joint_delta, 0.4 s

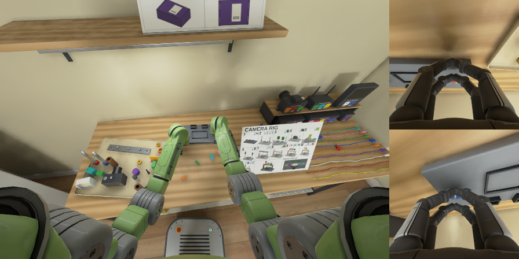R joints -9 3 47 44 146 79 93, 660 -153 886, 47 -12 -87, 24 97 0, 0, tips 17 -4 145, 18 4 147, -18 4 145, -18 -5 145. L joints -17 -4 38 68 21 -94 -45, 583 77 884, 41 0 -91, 0 100 0, 0, tips 16 5 146, 18 -3 145, -18 -5 145, -18 4 145. Torso joints 787. Base. Head 0 52. Camera 106 0 1626, 61 0 -79, 0 -100 0

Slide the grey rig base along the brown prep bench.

R504509531502485555466500t502529480i500457464m500458466r500543466 L503507536503528440518500t503481487i500526482m500528482r500472481 B501500500
